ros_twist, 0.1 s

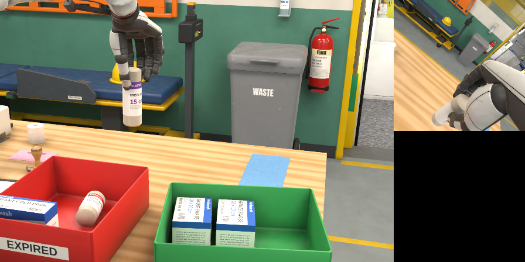R 242 705 299, -1 9 -100, -10 99 9, 34, tips 21 37 176, 30 91 178, 6 93 177, -18 87 172, -39 90 155. Camera 721 -496 615, -23 91 -34, 97 25 2

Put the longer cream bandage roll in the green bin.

twist: {linear: {x: 0.200, y: -0.144, z: -0.015}, angular: {x: 0.00, y: 0.00, z: 0.00}}
gripper: {position: 0.019}
thumb: {thumb_x: 0.000, thumb_y: 0.000, thumb_z: 0.000}
index: {index_x: 0.000, index_y: 0.000, index_z: 0.000}
middle: {middle_x: 0.000, middle_y: 0.000, middle_z: 0.000}
ring: {ring_x: 0.000, ring_y: 0.000, ring_z: 0.000}
little: {little_x: 0.000, little_y: 0.000, little_z: 0.000}
